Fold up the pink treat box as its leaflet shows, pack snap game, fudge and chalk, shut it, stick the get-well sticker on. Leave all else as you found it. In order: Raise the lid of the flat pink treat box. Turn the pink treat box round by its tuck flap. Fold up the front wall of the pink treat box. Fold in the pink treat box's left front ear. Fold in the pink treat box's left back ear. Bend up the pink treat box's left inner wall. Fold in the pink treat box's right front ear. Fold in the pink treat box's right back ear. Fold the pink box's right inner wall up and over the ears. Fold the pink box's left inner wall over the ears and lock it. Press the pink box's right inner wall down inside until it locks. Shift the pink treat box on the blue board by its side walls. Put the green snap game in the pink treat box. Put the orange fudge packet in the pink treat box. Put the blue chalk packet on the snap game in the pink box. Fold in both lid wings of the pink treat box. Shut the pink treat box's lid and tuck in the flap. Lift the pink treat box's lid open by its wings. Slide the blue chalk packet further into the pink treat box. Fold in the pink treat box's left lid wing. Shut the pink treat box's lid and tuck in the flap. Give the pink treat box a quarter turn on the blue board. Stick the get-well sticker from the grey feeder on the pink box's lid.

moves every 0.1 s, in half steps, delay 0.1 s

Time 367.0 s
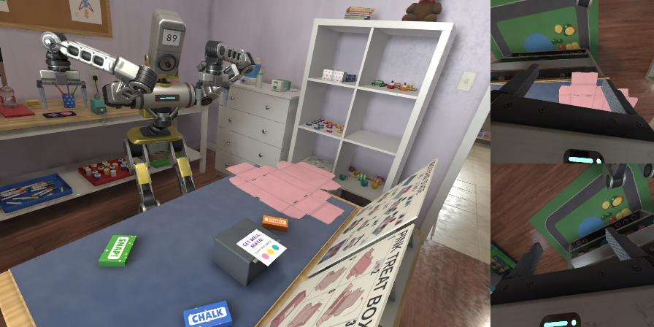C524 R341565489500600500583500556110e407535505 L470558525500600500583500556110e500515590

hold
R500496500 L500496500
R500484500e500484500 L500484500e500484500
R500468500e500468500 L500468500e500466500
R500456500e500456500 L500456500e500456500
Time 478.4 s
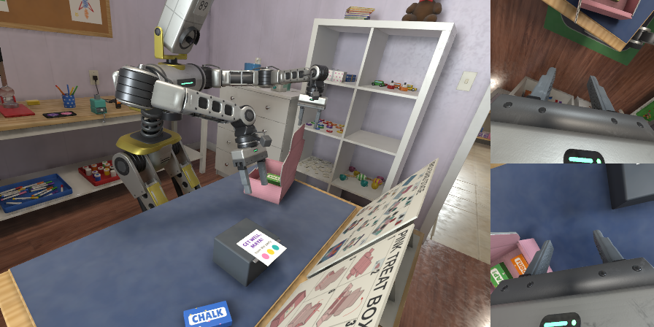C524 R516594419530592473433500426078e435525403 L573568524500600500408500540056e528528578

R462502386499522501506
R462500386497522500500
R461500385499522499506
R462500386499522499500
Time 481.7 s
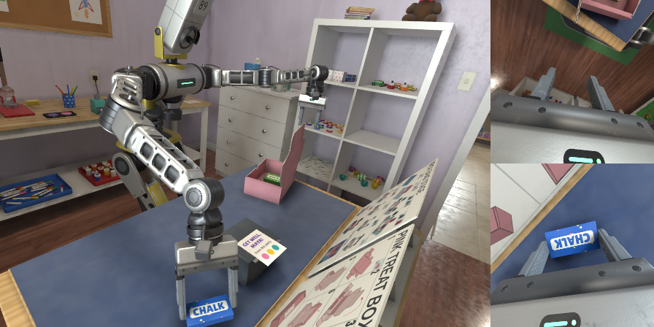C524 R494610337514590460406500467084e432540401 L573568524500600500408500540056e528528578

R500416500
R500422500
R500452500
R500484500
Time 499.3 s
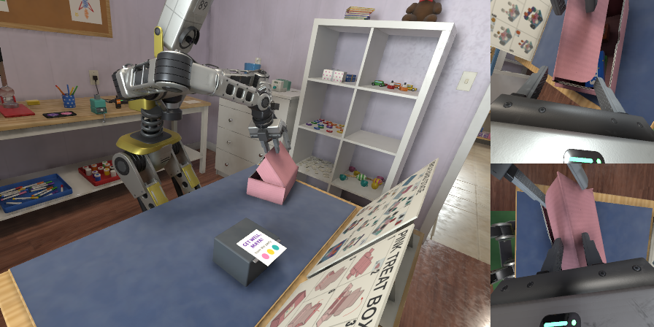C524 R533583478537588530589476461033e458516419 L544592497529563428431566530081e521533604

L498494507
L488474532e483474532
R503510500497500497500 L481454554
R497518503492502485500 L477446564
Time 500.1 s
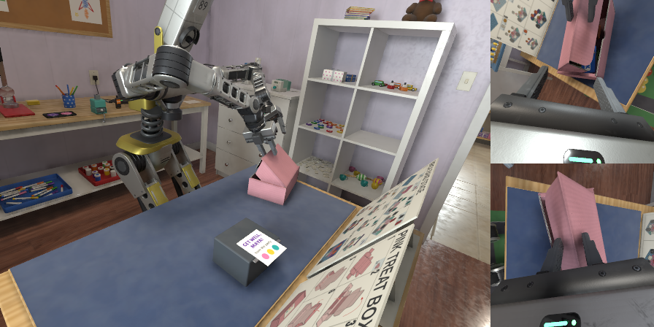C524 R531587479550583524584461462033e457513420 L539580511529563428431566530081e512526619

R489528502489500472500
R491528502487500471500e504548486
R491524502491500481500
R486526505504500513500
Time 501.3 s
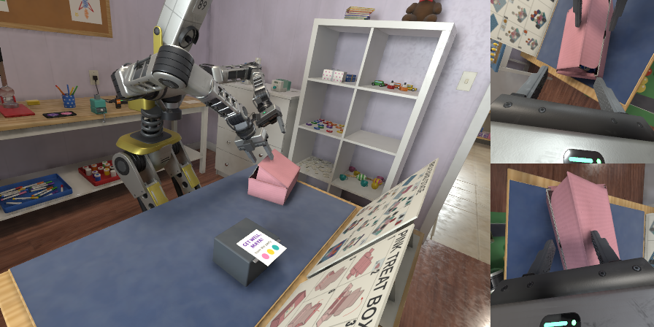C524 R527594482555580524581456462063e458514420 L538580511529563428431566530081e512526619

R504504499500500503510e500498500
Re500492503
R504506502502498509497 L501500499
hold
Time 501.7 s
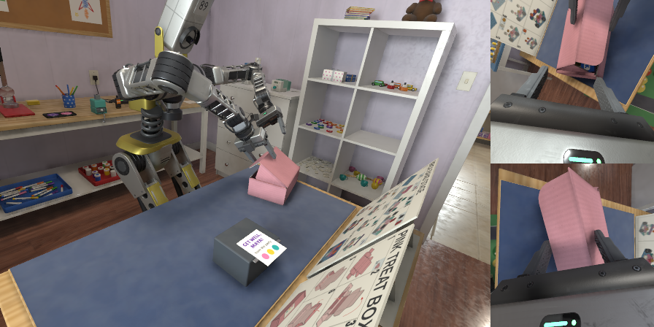C524 R528594481560577522578450462075e457517419 L539581511529563428431566530081e512526619

hold
R494514503
R494512503505500512490 L501502499
R496506501506500519490e503488506 L506504495
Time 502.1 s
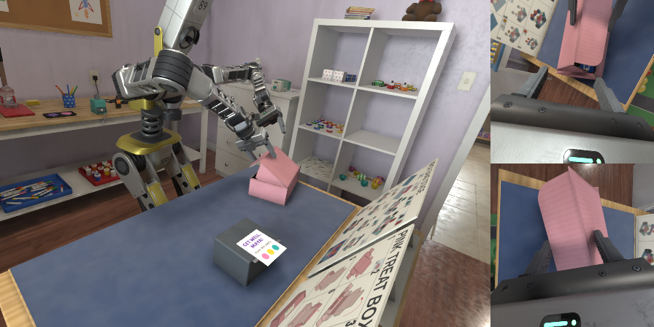C524 R529593481560577522578450463072e457516419 L539580511529563428431566530081e512526619

R500498500511500528504e502484509 L512508489
R501494499512500532500 L515510487
R503492497514500533507 L516510485500498500500
R507490496514500531500 L516510485
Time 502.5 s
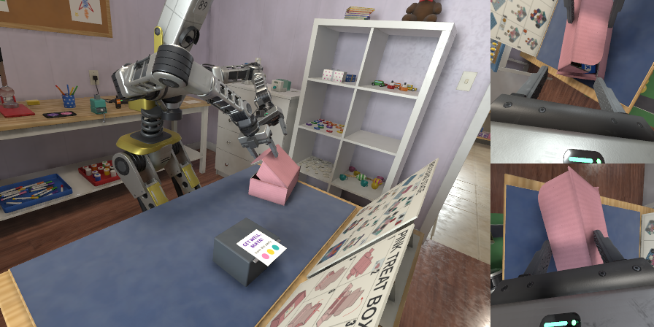C524 R530590481552582525583460461072e457512420 L540581509529563428431566530081e513526617

R512488495513500529500 L516510485500498500497
R512488495511500528500 L516510485
R512490495511500528500 L515510487
R506498497510500520500 L509508492
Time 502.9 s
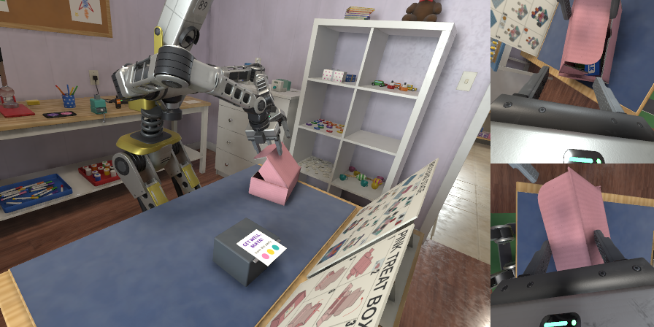C524 R532586480538588531588477459073e458514421 L544583506530563428431566529078e516527613

R500506500
L503500500
hold
L503500500501500501500
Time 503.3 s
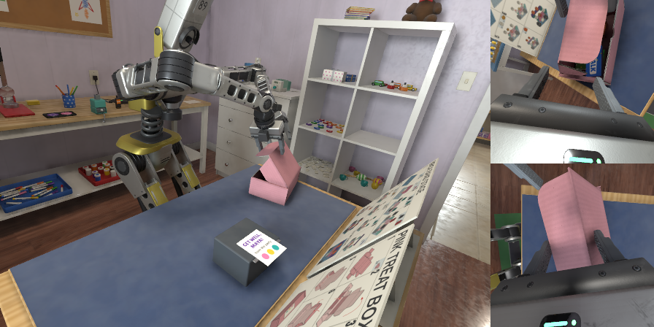C524 R533584479532589533589483458073e459515421 L545584505530563428431566529078e517527612

L501502499
hold
hold
hold
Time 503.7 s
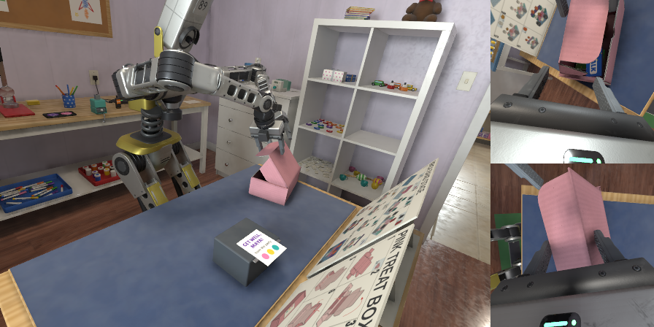C524 R533584479532589533589483458073e459515421 L545584505529564429430565530078e517527612

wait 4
L512520481
L520536463
L519542456
L516534464
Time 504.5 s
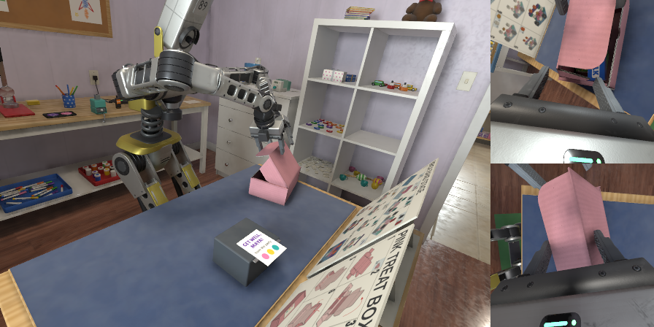C524 R533584479533589533589483458073e459515421 L547589500529564429430565530078e520529607

L510520478
hold
hold
L501502501500500500476
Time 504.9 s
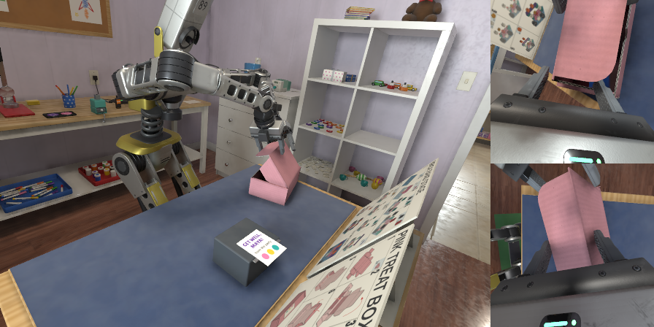C524 R533584479533589533589483458073e459515421 L549592496529564429430565530078e522532602

hold
hold
hold
R494506500502500509517
R485484492 L503500500500500500496
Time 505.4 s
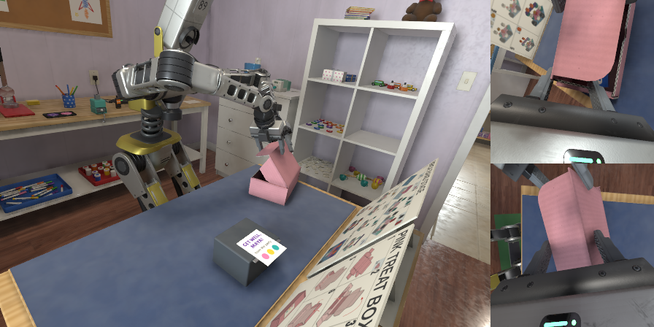C524 R533584479533588533589483458073e459515421 L549592496529564429430565530057e522532602

R478462485
R485462489
R495484497
R500498500
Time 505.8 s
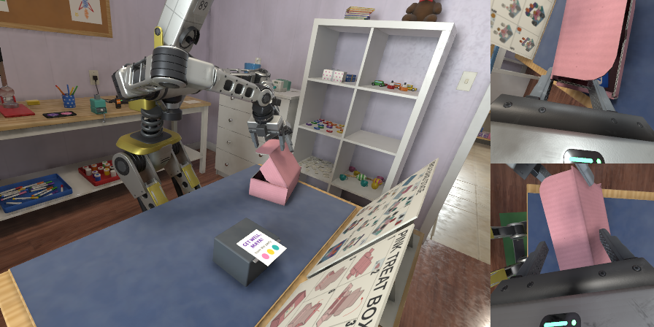C524 R530579477530589534590486458090e456513418 L549592496529564428430565530057e522532602

hold
hold
hold
R503484500503498503500
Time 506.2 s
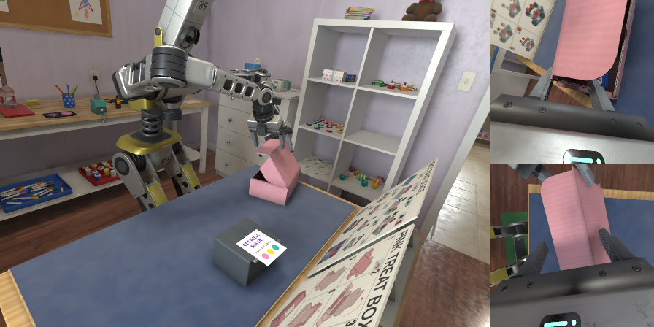C524 R530578477529589534590487458090e456513418 L549592496529564428430565530057e522532602

R507472502505498509497
R518482502509498525500
R528504504515496540472
R531518505517496543500
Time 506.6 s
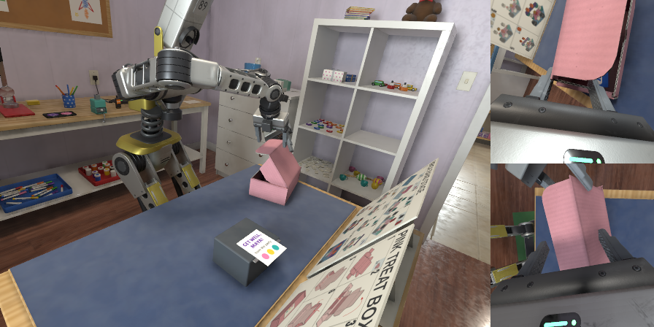C524 R533575477513590541591505459059e462517423 L549592496529564428430565530057e522532602

R527522506516498536500
R515514502510498520500
hold
hold
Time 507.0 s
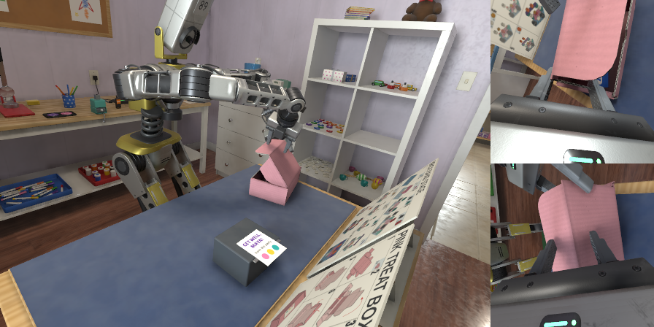C524 R537578478496587548589525462059e470524431 L549592496529564428430565530057e522532602

hold
R500508500
R500516500
R501520499497500497500
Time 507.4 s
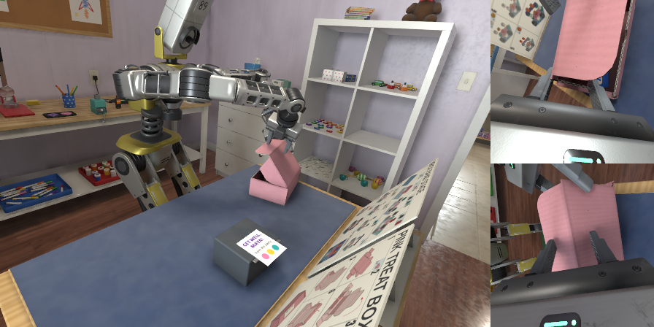C524 R537580478497588548589524462059e470525431 L549592496529564428430565530057e522532602

R501518499495500491500
R501514499492502483500
R501512499490502477493
R504510499489500472500e476476476
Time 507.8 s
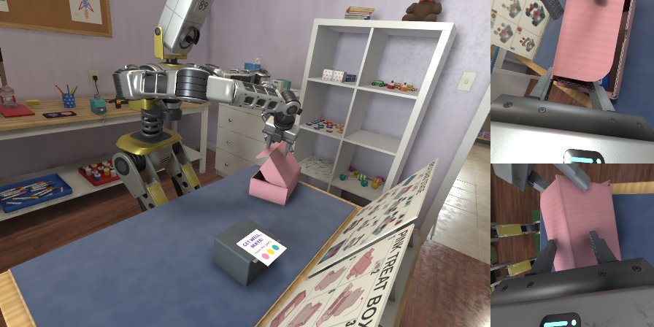C524 R537583478507590544591512461052e467523427 L549593496529563428431566530057e522532602

R506510497487500471493
R506508497487500471500
R506510497489500472490
R507510496487500471487
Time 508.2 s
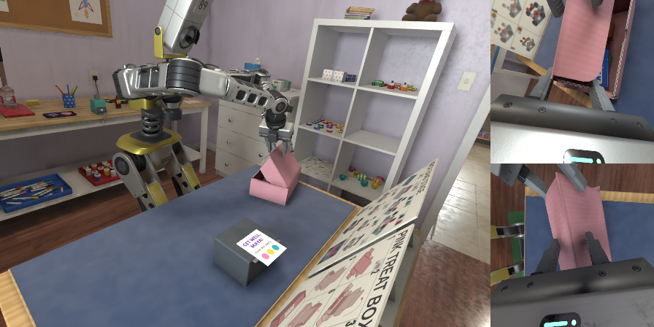C524 R538584478524590536591492460037e464519424 L549593496529563428431566530057e522532602

R504510499489500475500
R501508499492500485497
hold
hold
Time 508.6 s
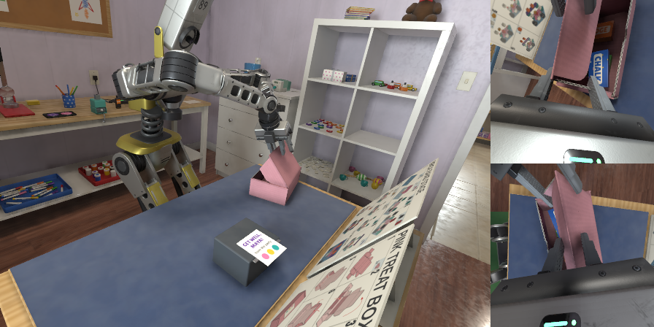C524 R539584477537588531589476462031e461516422 L549593496529563428431566530057e522532602

L500498500500498500523
hold
R500506500 L500500500
L500502500501500501500
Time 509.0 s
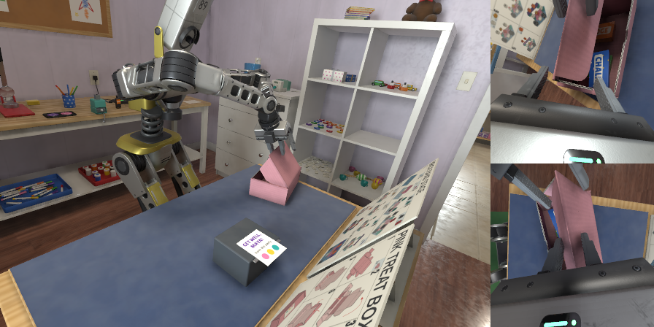C524 R539584477537588531589476462031e461516422 L549592496530563428431566529080e522533602

L498500504
L490478525e487478525
R500506500499500499500 L480458550e473464548
R496514501493500490500 L477446561
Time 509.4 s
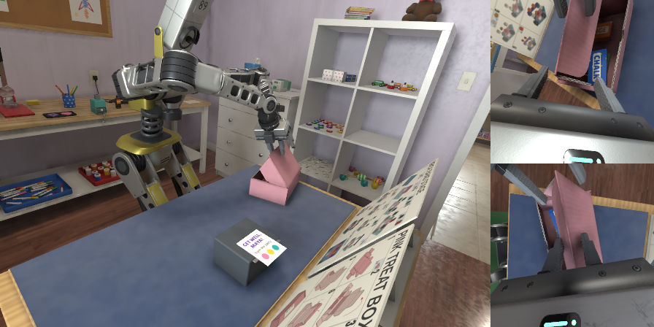C524 R539584477537588531589475462031e461515422 L548589499530563429430566529080e521531604

R490522504491502481500 L477450558
R488526505490502477500 L484470536
R487528504489500475500e497482505
R489528502489500475500e499512493 L500502500
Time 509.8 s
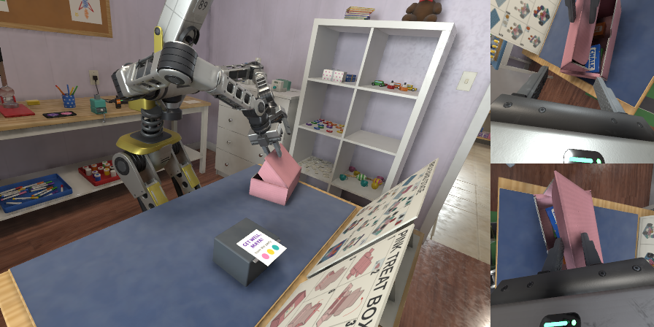C524 R536588479550583525584460463031e459511423 L543580509530563429430566529080e514525616

R489528502489500475500e499534484
R491528502489500475500e501546483
R493528501489500475500
R496528501490502474500
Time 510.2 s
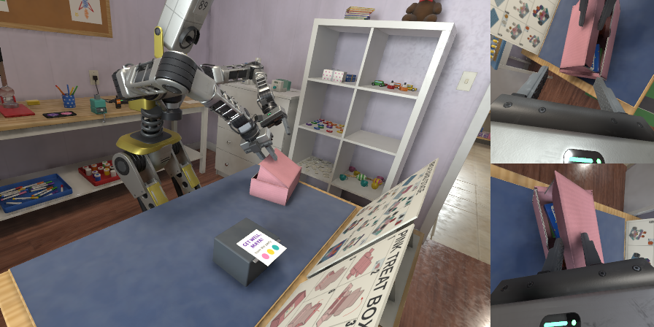C524 R534594480567572518574440469031e459520419 L544581509530563429430565529080e514525616

R496526501490502474500
R500516500494502484500
R501508499
hold
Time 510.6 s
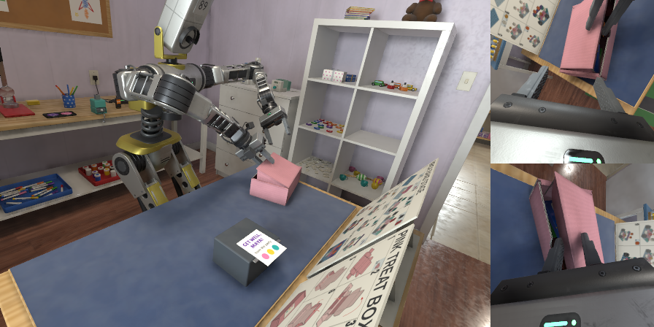C524 R533597480575564515565430471031e459529417 L544581509530563429430565529080e514525616

hold
R500502500507500520500
R497500500515500538500e509430522
R496496501517502543509e510422529
R494496503516502542500e508442527
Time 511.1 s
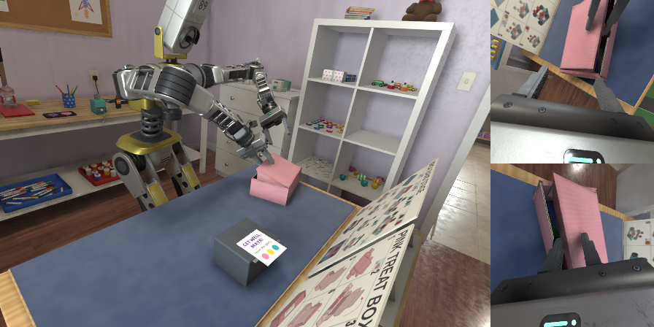C524 R532597480566573518574441468031e459522419 L544581509530563429430565529080e514525616

R494498503516502539516e504476513
R491504505514500531500
R485516508509500519511
R485528508503500506500
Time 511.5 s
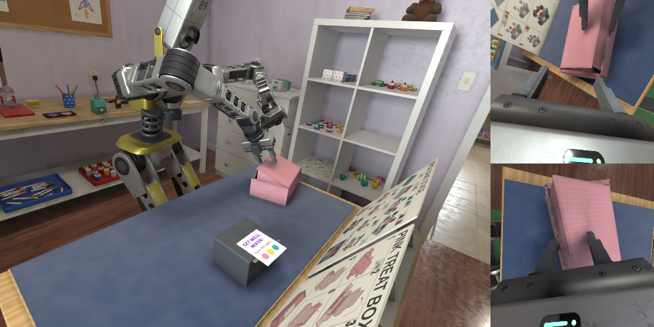C524 R531597481543586528587468462060e461516422 L544581509530563429430565529080e514525616

R491530505499500496500
R493534504497500494500
R494534503
R497526503
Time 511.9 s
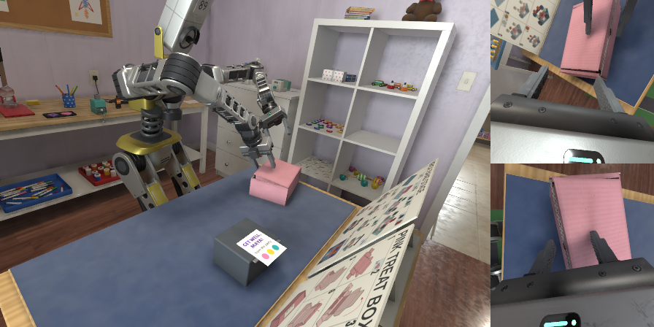C524 R530603482546585527586465462061e462518422 L544581509530563429430565529080e514525616

R496524501500500503500
hold
hold
hold
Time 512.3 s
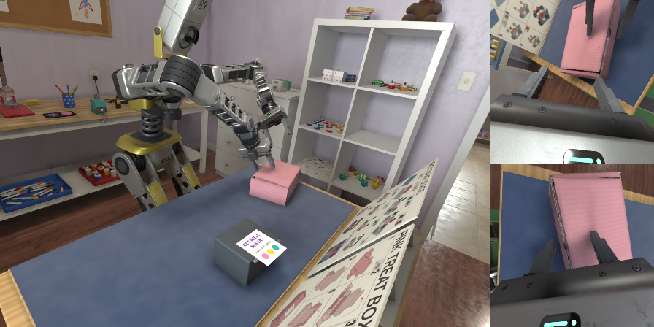C524 R530603482548584526585463462061e462519422 L543580509530563429430566529080e514525616

R497524503
R497526503
R499528501
R499530501
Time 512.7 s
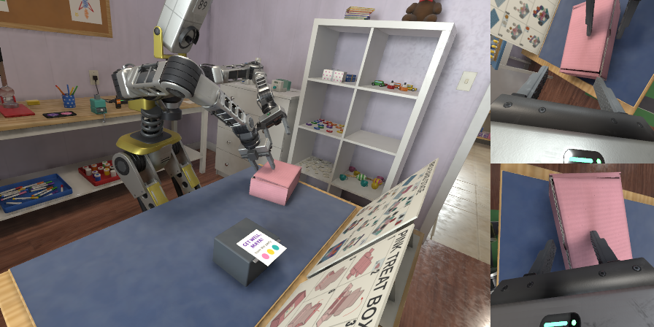C524 R530603482548583526585463462061e462519422 L543580509530563429430566529080e514525616

hold
hold
R499498501
R498464504
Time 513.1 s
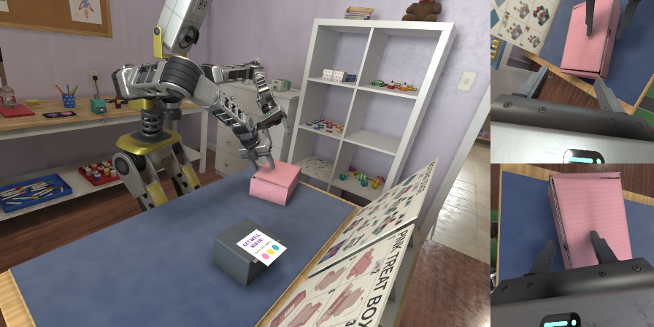C524 R530603481548584526585464462060e462519422 L544581509530563429430565529080e514525616

R505436517e495454512
R508426527
R515432535
R515438535
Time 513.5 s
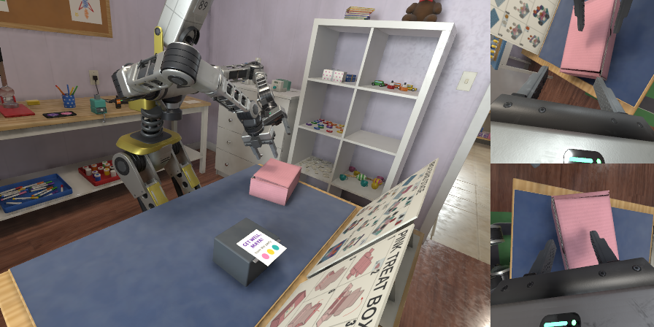C524 R531590486546585527586465462060e461512424 L544580509530563429430565529080e514525616

R507462523
R502486509
hold
hold
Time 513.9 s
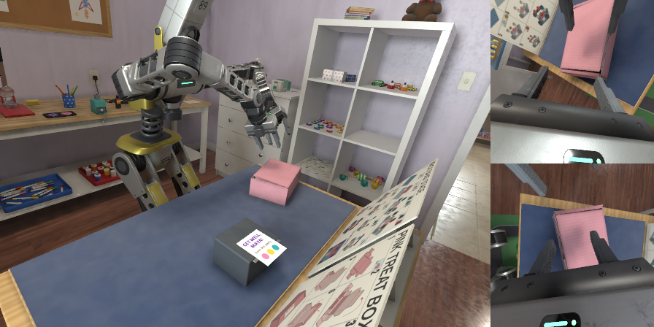C524 R533583489545585527586466462060e462508427 L544581509530563429430565529080e514525616

hold
hold
hold
R501502499
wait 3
R484506458
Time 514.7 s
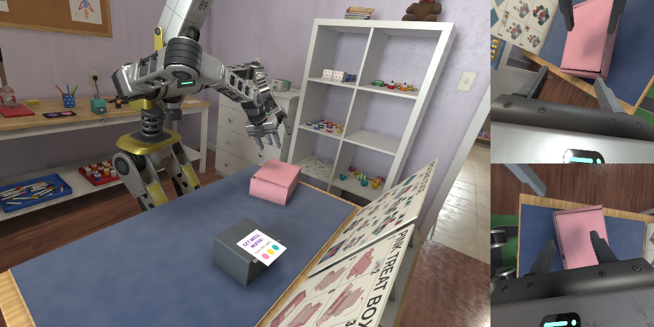C524 R533584489545585527586466462060e462508427 L544581509530563429430565529080e514525616

R468512416
R459514397e430510431
R458516398e428512438
R460514401
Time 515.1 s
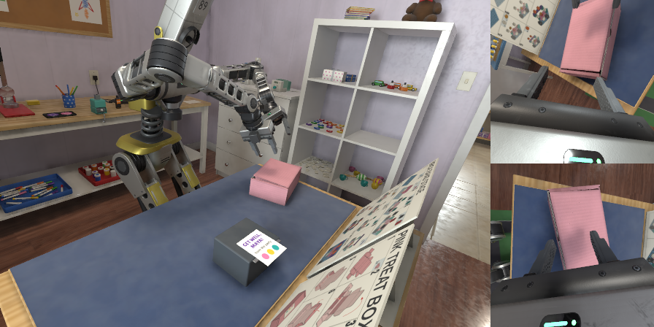C524 R527586475546585527586466462060e452510417 L544581509530563429430565529080e514525616

R462514400
R460516399
R463514407
R476508441
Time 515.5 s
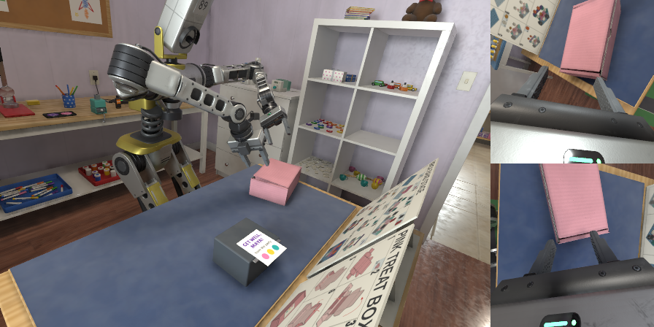C524 R518589451546585527586466462060e431517403 L544581509530563429430565529080e514525616

hold
hold
R501500501
hold
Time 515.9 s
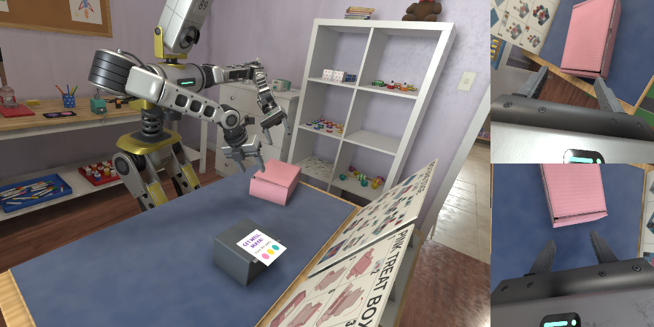C524 R516590446545585527586466462060e429518402 L544581509530563429430565529080e514525616

hold
R508504542
R512510583
R514512600
R513512598
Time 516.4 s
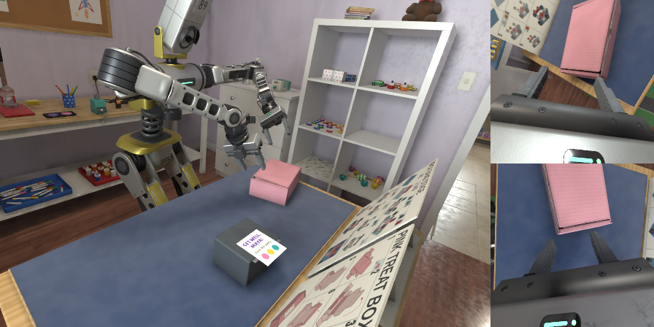C524 R517591457545585527586466462060e439516407 L544581509530563429430565529080e514525616

R514510597
R515516594
R517534582e568512546
R519550566
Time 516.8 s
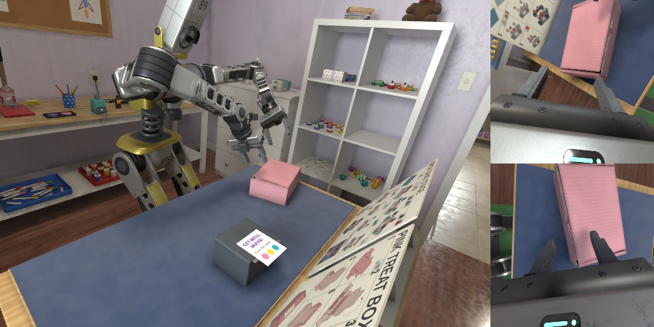C524 R521594478545585527586466462060e454516416 L544581509530563429430565529080e514525616

R512544538
R504528513
R499518499
R499518499
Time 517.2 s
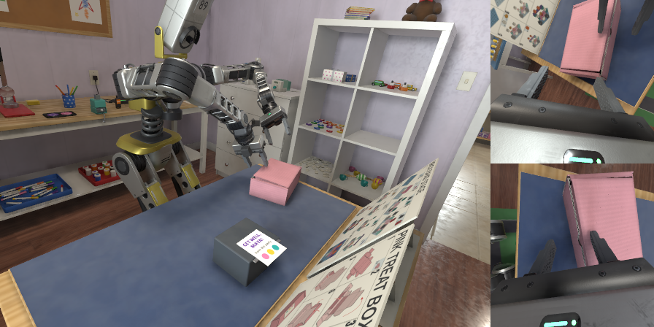C524 R523602485546585527586465462060e459521419 L544580509530563429430565529080e514525616

R499526499
R499530499
R499530499
hold
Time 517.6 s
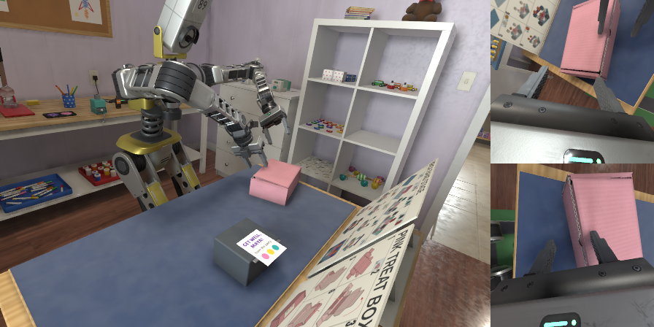C524 R523603485548583526585463462061e459522419 L543580509530563429430566529080e514525616

hold
R499532499
R499534499
R499536499
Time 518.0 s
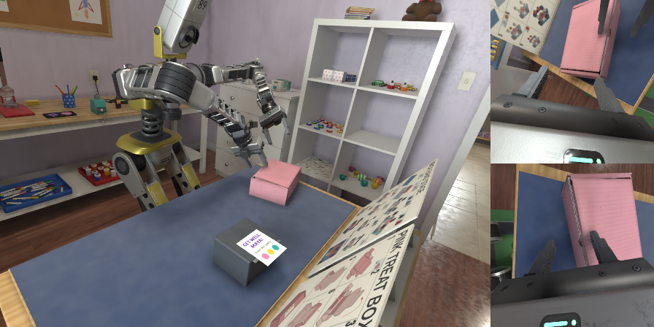C524 R523603485549583526584462462061e459523419 L543580509530563429430566529080e514525616

hold
R499536499
hold
hold
R499500496502498511500
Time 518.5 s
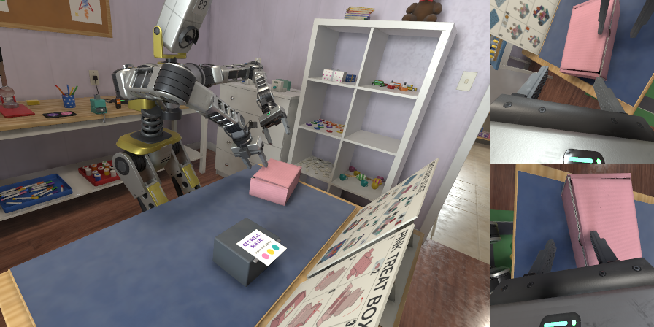C524 R523603485550583526584461462061e459523418 L543580509530563429430566529080e514525616

R500466494508498512500e487462498
R507458483524494508500e467472478
R510466472540492502500e452518455
R518480463548492497513e434576435
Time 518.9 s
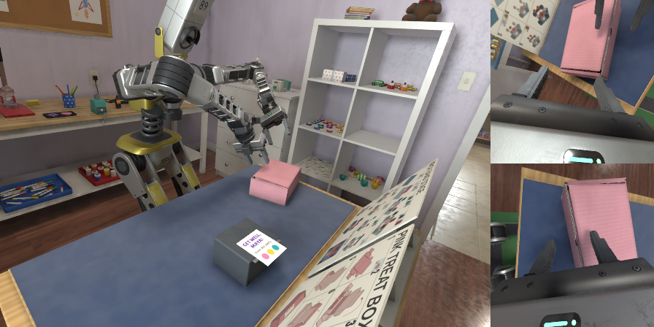C524 R524598483545583533587468462060e456519417 L544581509530563429430565529080e514525616

R519486461550492496500e432618442 Le500498500
R516492461551490497500
R518490457555490496514
R524490452565488495500
